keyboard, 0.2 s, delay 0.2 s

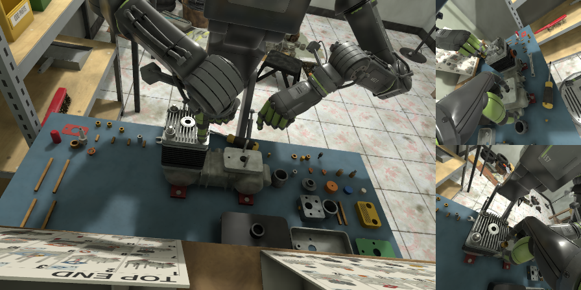R 50 434 425, 0 100 0, 24 0 97, 10, tips 15 29 124, 15 64 125, 7 44 74, -10 40 66, -22 39 59. L 234 480 518, 0 100 0, 95 0 30, 39, tips 15 -10 124, 15 -84 125, 7 -43 74, -10 -40 66, -21 -39 60. Base. Camera 662, 13 74 66, 98 -18 0

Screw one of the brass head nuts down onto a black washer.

R> x9 thumb 0 2 0 index 1 -4 0
